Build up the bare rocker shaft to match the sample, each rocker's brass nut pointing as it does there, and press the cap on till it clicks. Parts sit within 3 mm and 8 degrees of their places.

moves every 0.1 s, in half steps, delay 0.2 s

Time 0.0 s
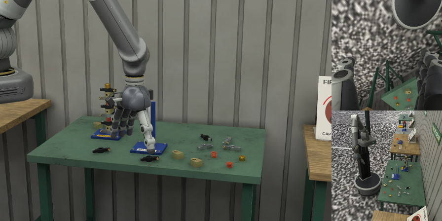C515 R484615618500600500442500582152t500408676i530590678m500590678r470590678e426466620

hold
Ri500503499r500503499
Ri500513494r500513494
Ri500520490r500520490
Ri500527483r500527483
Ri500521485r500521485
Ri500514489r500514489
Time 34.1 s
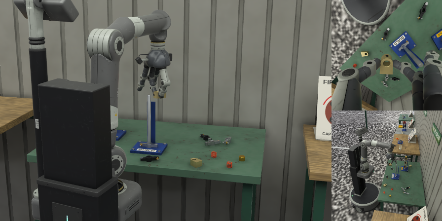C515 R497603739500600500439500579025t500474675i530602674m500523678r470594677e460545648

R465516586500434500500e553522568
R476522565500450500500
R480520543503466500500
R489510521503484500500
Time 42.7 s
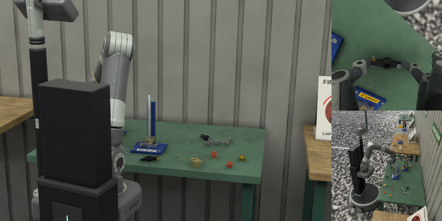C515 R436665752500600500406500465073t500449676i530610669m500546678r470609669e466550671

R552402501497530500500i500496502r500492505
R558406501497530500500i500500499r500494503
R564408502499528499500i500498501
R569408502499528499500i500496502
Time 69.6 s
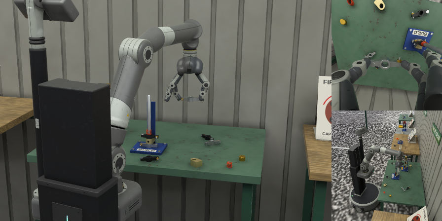C515 R528614763501600501401501511074t500448676i530595677m500546678r470595676e480556678

R393454498499508501500
R387468500499508501500
R392492501500508503500
R406510501500506503500
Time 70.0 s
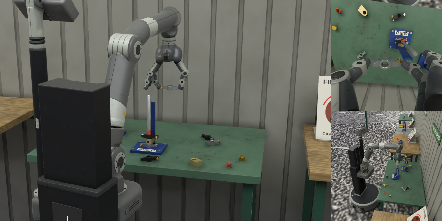C515 R505602763501600501401501517074t500448676i530595677m500546678r470595676e471551672

R432520500499504501500
R457522501499502501500
R480514499
hold
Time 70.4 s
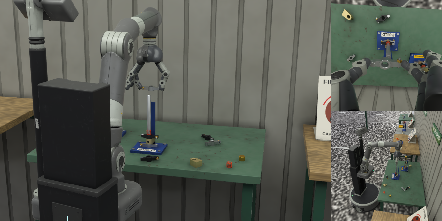C515 R487605763501600500402501521074t500448676i530595677m500546678r470595676e465549668

hold
hold
R500506500
R499514501500502500500
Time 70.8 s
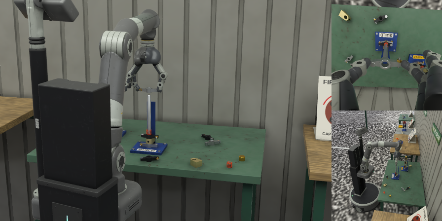C515 R486606763500600500402500521074t500448676i530595677m500546678r470595676e464549667

R500514500
R500510500
R500508500
R500510500
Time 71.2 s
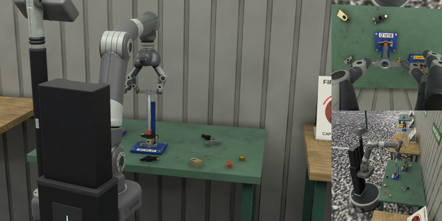C515 R486608763500600500403500522074t500448676i530595677m500546678r470595676e464549667

R500512500
R500514500
R500520500
R500528500501500499500
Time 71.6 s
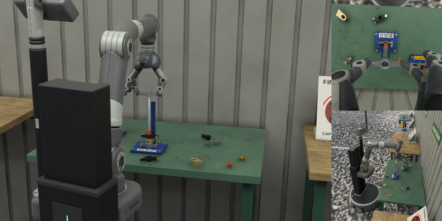C515 R486611763500600500403500522074t500448676i530595677m500546678r470595676e464549667

R499536496516500496500
R497542494531500493500
R498542491539502492500
R499546493539502492500
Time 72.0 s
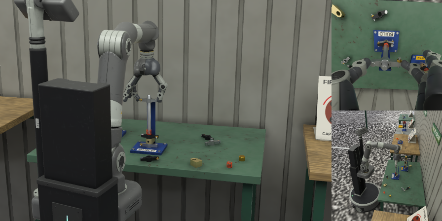C515 R486618763502600508403500522074t500448676i530595677m500546678r470595676e463548663

R499546493539502492500
R499544493540502491500
R499546496540500491500
R499548496537500490500
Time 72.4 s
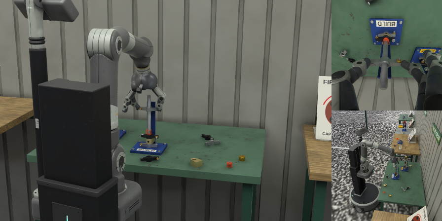C515 R485628762509593535403500524073t500448676i530595677m500545678r470595676e457544646

R500548497524500494500
R499550499
R500552500
R500548500
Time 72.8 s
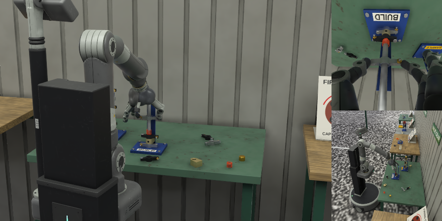C515 R485639761514583554403500525073t500448676i530595677m500545677r470595676e453544635

R500532500
R500518500
R500506500
hold
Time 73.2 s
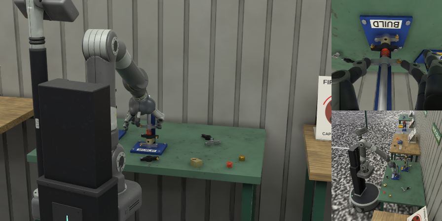C515 R485648761514583554403500524073t500448676i530595677m500545677r470595676e455544639

hold
hold
R501500501t500504500m500494500
R501502501t500499500m500499500
